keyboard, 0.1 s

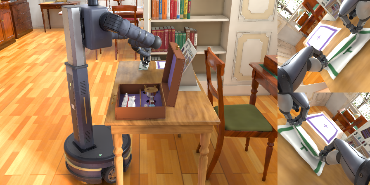R 38 704 2267, -1 100 0, 97 1 23, 0, tips 15 39 125, 25 49 125, 6 50 126, -10 43 56, -22 42 51. L 51 704 2442, 0 100 0, -94 0 34, 0, tips 18 -43 124, 23 -57 124, 7 -50 126, -10 -43 56, -22 -42 51. Base. Camera 742, -1 39 92, 100 2 0

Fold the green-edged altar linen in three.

R> a3 f3 L> a3 f4
